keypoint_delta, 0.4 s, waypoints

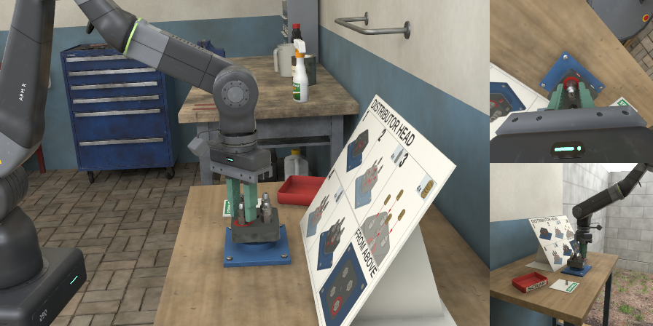R -24 392 904, 0 100 0, -71 0 70, 28. Base. Camera 475, -2 31 95, 100 5 0

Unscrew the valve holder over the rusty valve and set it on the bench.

R499500500482500520522500481 B500500500
